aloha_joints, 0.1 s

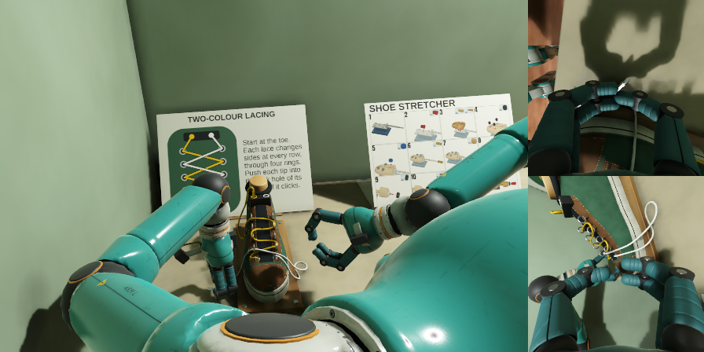R joints 77 71 -90 138 1 -47 -88, 450 -87 119, 70 52 -50, -43 -26 -87, 13, tips 0 -16 129, 12 14 131, -12 14 131. L joints 76 32 -59 75 69 -92 -131, 532 85 19, 1 0 -100, 100 -9 0, 0, tips 0 7 129, 12 -6 131, -12 -2 130. Torso joints 471. Base. Camera -125 320 613, 79 -42 -44, -49 -87 -5
[1.325, 0.555, -1.028, 1.314, 1.210, -1.597, -2.281, 0.00, 0.000, 0.007, 0.129, 0.012, -0.006, 0.131, -0.012, -0.002, 0.130, 1.346, 1.238, -1.565, 2.404, 0.019, -0.823, -1.542, 0.10, 0.000, -0.016, 0.129, 0.012, 0.014, 0.131, -0.012, 0.014, 0.131, 0.471, 0.000, 0.000, 0.000]

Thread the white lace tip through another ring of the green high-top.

[1.330, 0.557, -1.025, 1.317, 1.215, -1.606, -2.278, 0.00, 0.000, 0.003, 0.127, 0.012, -0.001, 0.128, -0.012, 0.000, 0.128, 1.345, 1.238, -1.566, 2.403, 0.019, -0.823, -1.541, 0.10, 0.000, -0.015, 0.130, 0.012, 0.014, 0.130, -0.012, 0.014, 0.130, 0.471, 0.000, 0.000, 0.000]
